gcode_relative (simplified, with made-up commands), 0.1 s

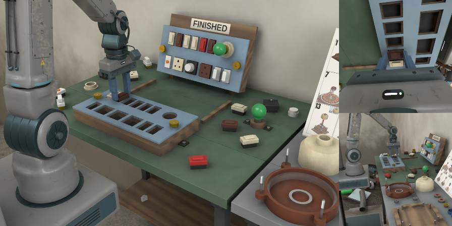R 407 92 63, 0 0 -100, -100 -1 0, 43. Camera -324 -735 565, 67 58 -47, 64 -77 -4

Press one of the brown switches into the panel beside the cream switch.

G91 G1 X0.0 Y0.0 Z-2.4 A0.0 B0.0 C0.0 S30.7
